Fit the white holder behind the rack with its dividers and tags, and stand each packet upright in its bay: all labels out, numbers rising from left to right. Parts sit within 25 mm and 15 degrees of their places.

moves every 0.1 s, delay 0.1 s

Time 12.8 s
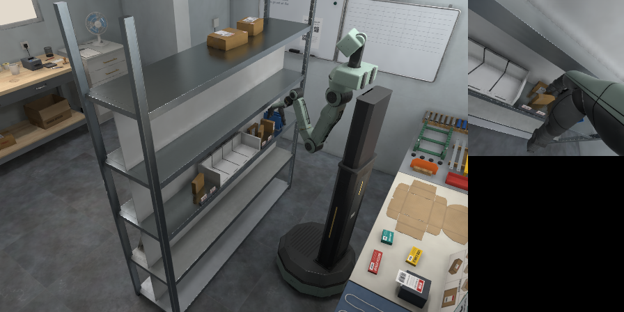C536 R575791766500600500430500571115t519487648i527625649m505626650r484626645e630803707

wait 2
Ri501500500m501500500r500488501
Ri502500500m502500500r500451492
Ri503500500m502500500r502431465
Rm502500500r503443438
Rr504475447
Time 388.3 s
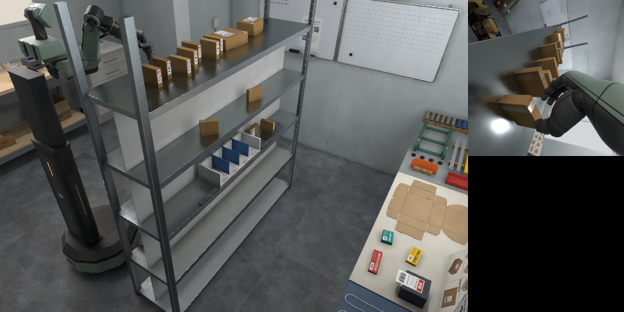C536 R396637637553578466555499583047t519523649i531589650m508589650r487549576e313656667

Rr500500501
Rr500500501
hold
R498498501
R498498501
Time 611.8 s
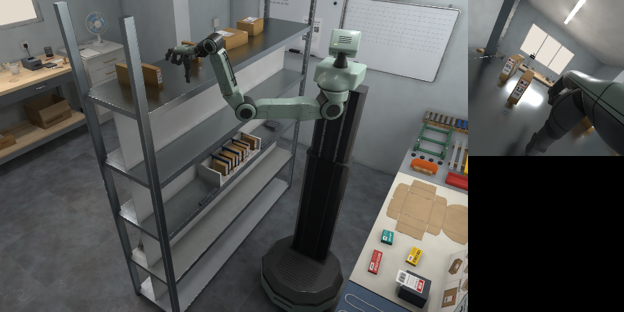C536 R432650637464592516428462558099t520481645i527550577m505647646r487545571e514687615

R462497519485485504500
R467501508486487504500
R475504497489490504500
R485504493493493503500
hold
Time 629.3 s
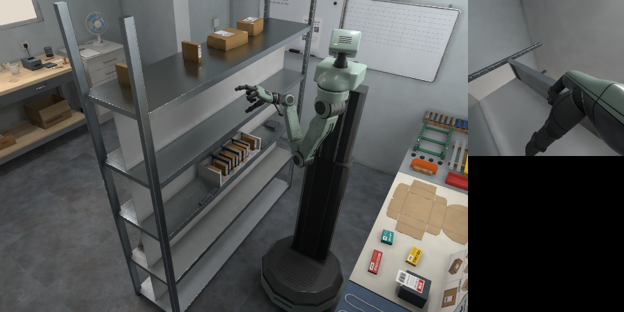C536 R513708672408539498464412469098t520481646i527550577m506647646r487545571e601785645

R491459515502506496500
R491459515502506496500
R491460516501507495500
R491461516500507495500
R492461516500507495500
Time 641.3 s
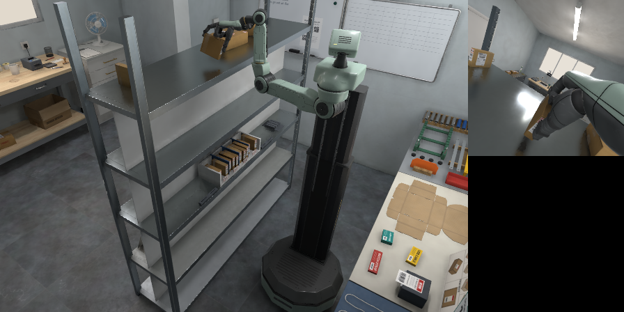C536 R479641703448585493418452531070t516507652i527550577m503641648r487545571e544691692

R545505463498490512500
R546508461498490512500
R546513459497489512500
R544519459496488511500
R539527462495489509500
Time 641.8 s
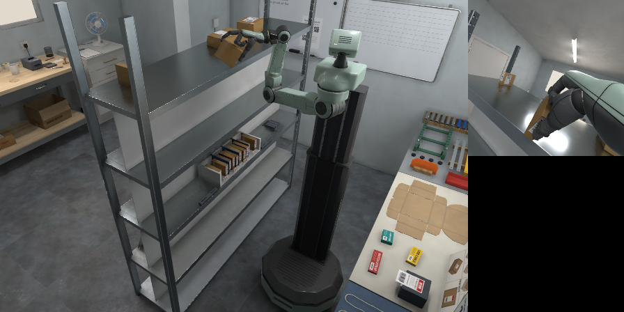C536 R503646682431569481428433519070t516507652i527550577m503641648r487545571e558710699

R531539467493490505500
R521548473492491501500
R510554481493494498500
R502558488494496495500
R496560493494497492500
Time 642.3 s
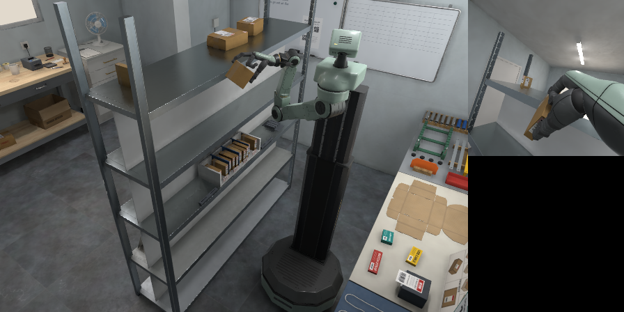C536 R516670666430562465430431517070t516507652i527550577m503641648r487545571e571739695

R494561497496499491500
R494561500497501491500
R494560500498502490500
R495561500500503490500
R496560500502504490500
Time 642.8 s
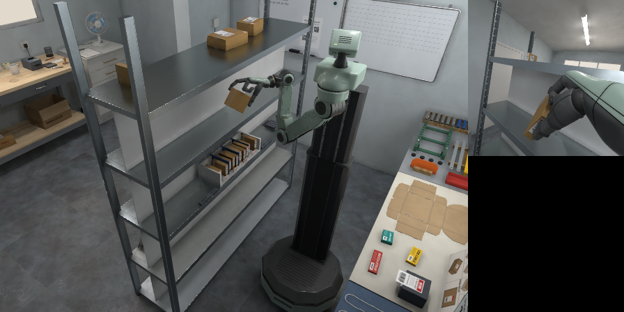C536 R513704665441570461420445522070t516507652i527550577m503641648r487545571e579765674

R498561500502505490500
R499560500503505491500
R500560499504505491500
R501560499504506491500
R501561498504506492500
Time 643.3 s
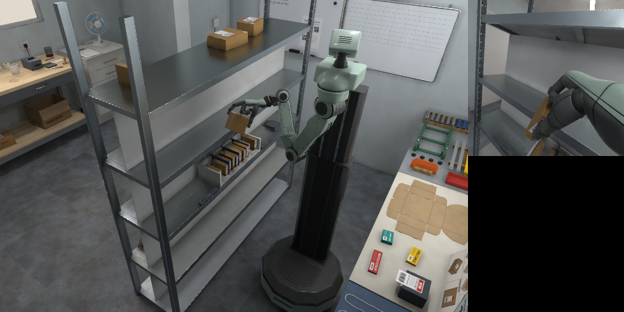C536 R512739665451582469413458527070t516507652i527550577m503641648r487545571e591781650

R502561498505506492500
R502560498505506492500
R502560497505506492500
R502561497505506493500
R501561497505506494500
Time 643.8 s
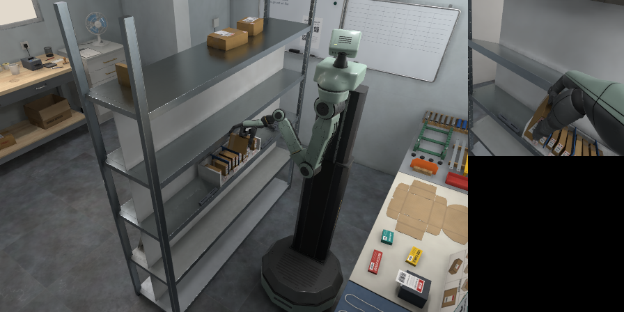C536 R514773665462590481411470534070t516507652i527550577m503641648r487545571e608789627

R501561496505506494500
R500561496504506495500
R499561496504506495500
R497560497504506495500
R494557499504506496500
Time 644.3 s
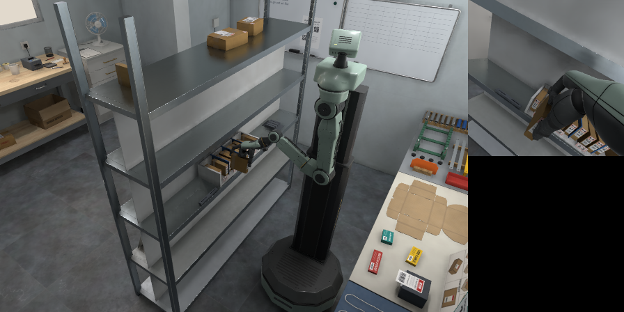C536 R514808663472596492412477541070t516507652i527550577m503641648r487545571e624789612

R491551501503506497500
R488536503502505498500
R487519505502504498500
R492506504
hold
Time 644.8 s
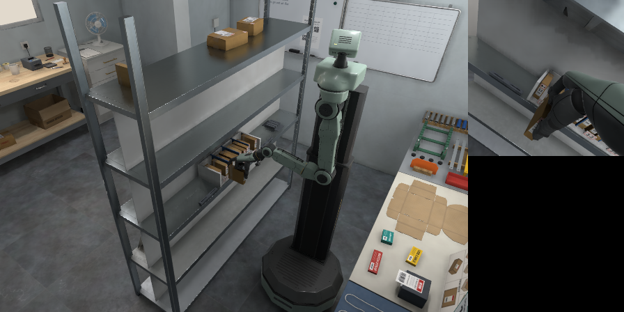C536 R510829664477597499414481548070t516507652i527550577m503641648r487545571e626789613

R500499500
hold
hold
hold
R499500501
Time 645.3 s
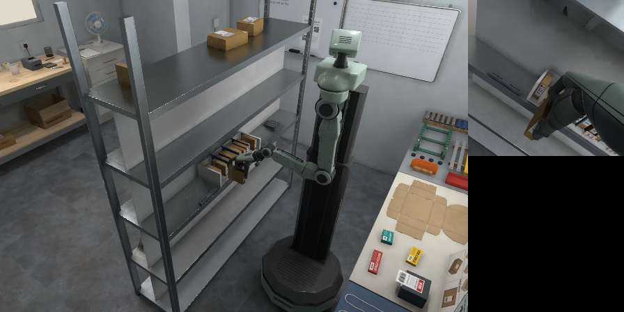C536 R509829664477597499414481548070t516507652i527550577m503641648r487545571e625789613

R499501501
hold
hold
R491498507
R482498514501499499500
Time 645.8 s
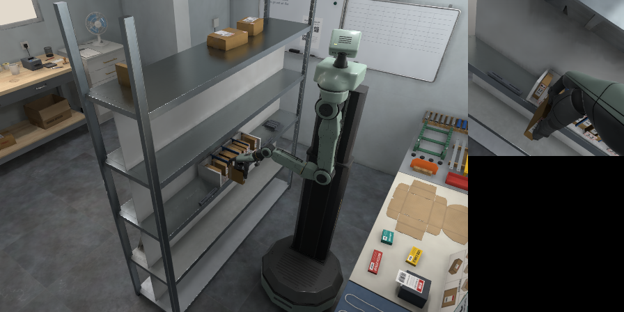C536 R509829665477597499414481548070t516507652i527550577m503641648r487545571e625789613

R475498518
R472499520500499499500
R471499521
R471499520
R471499519
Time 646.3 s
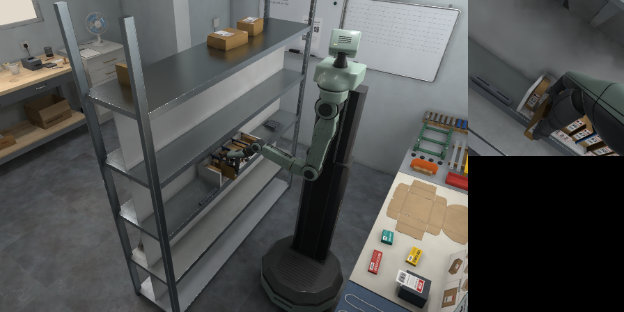C536 R494829676479598499413482546070t516507652i527550577m503641648r487545571e610789622

R471499520
R471499520
R472500519
R479504514
R487508509
